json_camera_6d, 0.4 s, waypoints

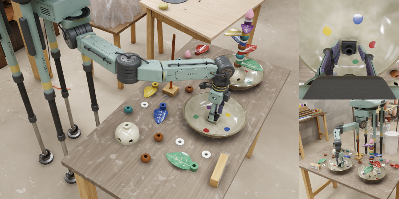R 283 61 1355, 0 74 67, -54 56 -63, 54. Base. Camera 998, 0 -74 -67
{"arm": {"position": [0.283, 0.061, 1.355], "rotation": [0.842, 0.361, -0.402, -0.540, 0.562, -0.626], "gripper": 0.054}, "base": [0.000, 0.000, 0.000]}

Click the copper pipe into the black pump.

{"arm": {"position": [0.278, 0.036, 1.335], "rotation": [0.855, 0.335, -0.395, -0.518, 0.570, -0.638], "gripper": 0.054}, "base": [0.000, 0.000, 0.000]}
